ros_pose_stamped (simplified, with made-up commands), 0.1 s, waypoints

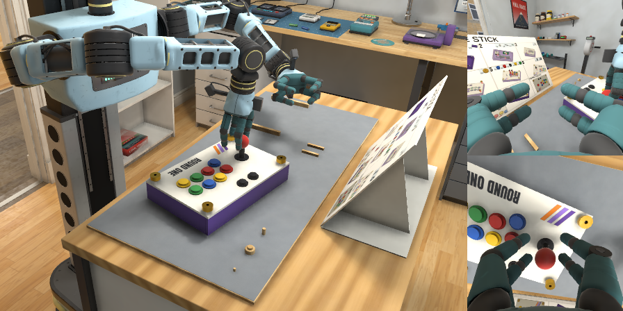R 463 64 117, -8 -3 -100, -35 94 0, 44, tips 18 -30 131, 19 30 131, -19 30 131, -19 -29 130. L 529 269 178, 78 -63 -7, -63 -78 0, 39, tips 18 28 112, 19 -28 112, -19 -27 112, -19 27 112. Base. Camera 1082 -743 679, -52 68 -52, 78 63 3
right_pose: {position: {x: 0.4629, y: 0.0644, z: 0.1170}, orientation: {x: 0.177, y: -0.983, z: 0.009, w: 0.041}}
right_gripper: {position: 0.0439}
right_thumb: {thumb_x: 0.0185, thumb_y: -0.0298, thumb_z: 0.1311}
right_index: {index_x: 0.0186, index_y: 0.0303, index_z: 0.1310}
right_middle: {middle_x: -0.0186, middle_y: 0.0296, middle_z: 0.1312}
right_ring: {ring_x: -0.0186, ring_y: -0.0290, ring_z: 0.1305}
left_pose: {position: {x: 0.5290, y: 0.2688, z: 0.1777}, orientation: {x: 0.690, y: -0.242, z: 0.642, w: 0.229}}
left_gripper: {position: 0.0391}
left_thumb: {thumb_x: 0.0183, thumb_y: 0.0276, thumb_z: 0.1119}
left_index: {index_x: 0.0186, index_y: -0.0277, index_z: 0.1122}
left_middle: {middle_x: -0.0186, middle_y: -0.0274, middle_z: 0.1116}
left_ring: {ring_x: -0.0186, ring_y: 0.0275, ring_z: 0.1122}
base: {forward: 0.0000, left: 0.0000, turn_left: 0.000}

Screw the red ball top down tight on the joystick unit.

right_pose: {position: {x: 0.4716, y: 0.0531, z: 0.1174}, orientation: {x: 0.544, y: -0.838, z: 0.024, w: 0.035}}
right_gripper: {position: 0.0434}
right_index: {index_x: 0.0186, index_y: 0.0303, index_z: 0.1309}
right_middle: {middle_x: -0.0186, middle_y: 0.0293, middle_z: 0.1309}
right_ring: {ring_x: -0.0186, ring_y: -0.0296, ring_z: 0.1306}
left_pose: {position: {x: 0.5290, y: 0.2687, z: 0.1777}, orientation: {x: 0.691, y: -0.245, z: 0.639, w: 0.233}}
left_gripper: {position: 0.0389}
left_thumb: {thumb_x: 0.0183, thumb_y: 0.0278, thumb_z: 0.1119}
left_index: {index_x: 0.0186, index_y: -0.0276, index_z: 0.1123}
left_middle: {middle_x: -0.0186, middle_y: -0.0281, middle_z: 0.1117}
left_ring: {ring_x: -0.0186, ring_y: 0.0275, ring_z: 0.1123}
base: {forward: 0.0002, left: -0.0004, turn_left: 0.000}
